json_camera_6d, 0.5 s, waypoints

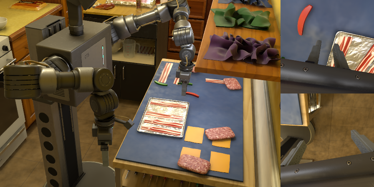R -120 207 1225, -1 86 51, 3 51 -86, 110. L 217 -10 1691, -1 87 50, -23 48 -84, 30. Base. Camera 916, 1 -86 -51
{"right": {"position": [-0.120, 0.207, 1.225], "rotation": [1.000, -0.007, 0.030, 0.030, 0.509, -0.861], "gripper": 0.110}, "left": {"position": [0.217, -0.010, 1.691], "rotation": [0.974, 0.120, -0.193, -0.227, 0.485, -0.845], "gripper": 0.030}, "base": [0.000, 0.000, 0.000]}

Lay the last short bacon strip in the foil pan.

{"right": {"position": [-0.120, 0.207, 1.224], "rotation": [1.000, -0.007, 0.030, 0.030, 0.508, -0.861], "gripper": 0.110}, "left": {"position": [0.336, -0.085, 1.825], "rotation": [0.958, -0.039, -0.285, -0.230, 0.489, -0.841], "gripper": 0.030}, "base": [0.000, 0.000, 0.000]}
